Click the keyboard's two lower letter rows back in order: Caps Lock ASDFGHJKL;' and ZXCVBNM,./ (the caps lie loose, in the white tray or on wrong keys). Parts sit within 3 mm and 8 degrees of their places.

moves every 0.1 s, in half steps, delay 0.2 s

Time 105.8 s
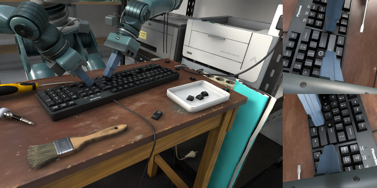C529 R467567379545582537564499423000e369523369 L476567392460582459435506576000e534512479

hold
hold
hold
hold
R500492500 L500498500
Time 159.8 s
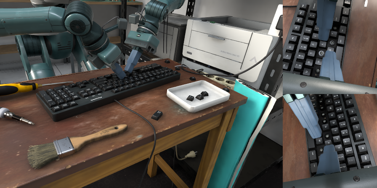C529 R489567393545582537564499423000e390527371 L492566404461582458435508576000e540510496

R500496500 L500500500
R500488500 L500496500500500500522
R501482502500500503500 L500488500503500503500
R500484503 L500484500507500505500
R501500504500500503500 L502492499508500506500
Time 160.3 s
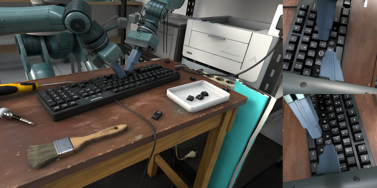C529 R489565393544582537564500423000e390526370 L492566404461582459435508576008e540509496

R501516502 L502502499509500508500
R500522500 L500506500
R498524501 L500504500503500503500
R498526501
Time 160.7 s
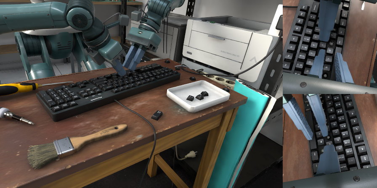C529 R489566393543583536564501423000e391526370 L492564403457583464435500576022e540509494

R500532500
R498534501
hold
hold
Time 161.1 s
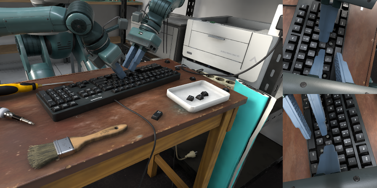C529 R489567393545582537564500423000e390527371 L492564404456582464435499576022e539509494

hold
L502510499500494500500
L502516499500490500500
L502520499
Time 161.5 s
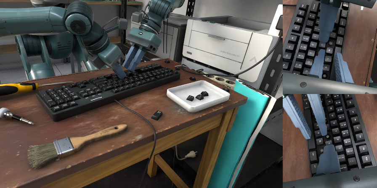C529 R489567393545582537564499423000e390527371 L492565404457582463434499575022e539509494

L503518497
hold
hold
hold
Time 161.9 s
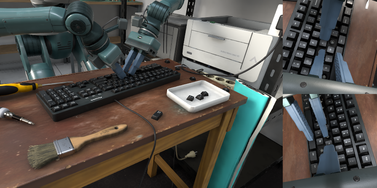C529 R489567393545581537564499423000e390527371 L492568404458582462432499573022e539510495

L502506499502498499497
hold
L502506499501500502500
hold
hold
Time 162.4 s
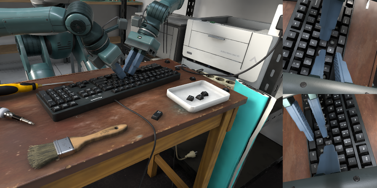C529 R489567393545581537564499423000e390527371 L492568404458582462432499573020e539510494

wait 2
L504504499
L504502499
hold
L502502499500500500496
hold
L502502499502500499496
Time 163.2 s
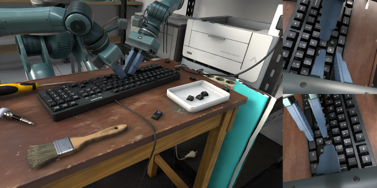C529 R489567393545581537564499423000e390527371 L492568404458582462432499573016e539510494

hold
L502502499500500500500
hold
hold
L503500500499500498490
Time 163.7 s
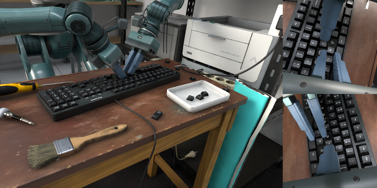C529 R489567393545581537564500423000e390527371 L492568403458582462432499573016e539510494

L503498500496500495500
L502498499493500495500
L502496499492500494500
L502498499493500495500
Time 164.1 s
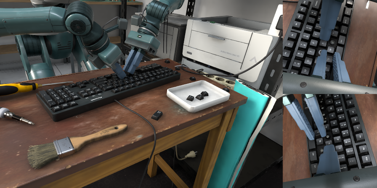C529 R489567393545581537564499423000e390527371 L492567404461582459432504573015e539510495

hold
L502502499499500498500
hold
hold
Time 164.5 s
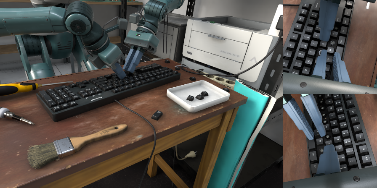C529 R489567393545581537564500423000e390527371 L492566404463582456432508573015e540510496

hold
R498522501 L500498497500500500506
R498512501 L502492499
R500510500 L507482505501500502500
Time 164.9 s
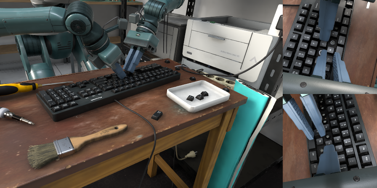C529 R489567393544582537564500423000e390527371 L492566404463582456432508573015e540510497

L515476511504502505500
L525482521507506505500
L533492527508506506500
L528504524508504506500
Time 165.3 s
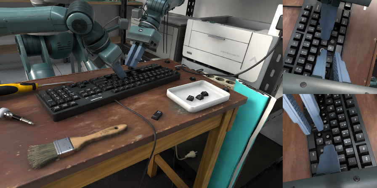C529 R489567393544582537564500423000e391527371 L495562406461582459433505574015e541507499

L519514516505504503500
L508512506
L503506500501500502500
L502502499
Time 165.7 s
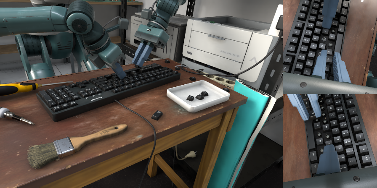C529 R489567393544582537564500423000e391527371 L499563410457583463435500576015e541507502

L500500500500500500500
L500500500
hold
L502508499500504500500
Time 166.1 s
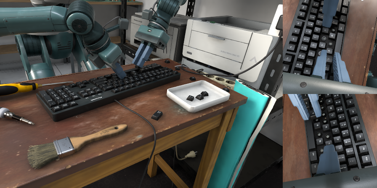C529 R489567393544582537564500423000e391527371 L499563410457583463435500576015e541507502

L499514498500508500500
L499518498
L500516500
L500514500
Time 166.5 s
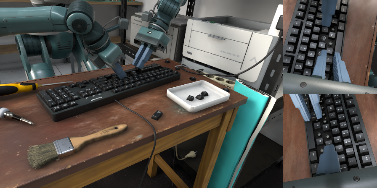C529 R489567393544582537564500423000e391527371 L499566410456583465438500578015e541508501

L500510500500500500510
L500506500500500500504
hold
L502498499
